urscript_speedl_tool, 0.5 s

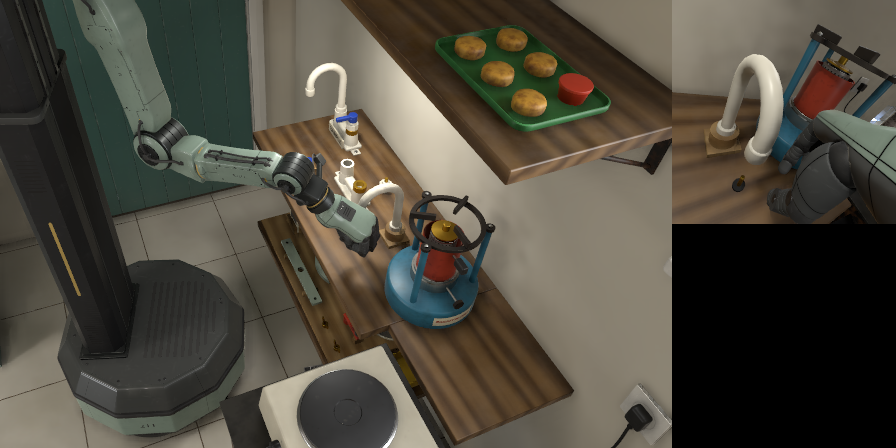R 110 1063 954, 13 98 13, 92 -8 -37, 12, tips 19 34 149, 21 78 150, 8 53 90, -13 49 79. Base. Camera 1899, 4 72 69, 100 -5 0

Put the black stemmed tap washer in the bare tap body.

speedl(in_tool([0.009, -0.001, 0.016, 0.07, 0.54, 0.03]), a=5)
rq_move(229)
set_thumb([0.000, 0.000, 0.000])
set_index([0.000, 0.000, 0.000])
set_middle([0.000, 0.000, 0.000])
set_ring([0.000, 0.000, 0.000])
set_base([0.000, 0.000, 0.000])
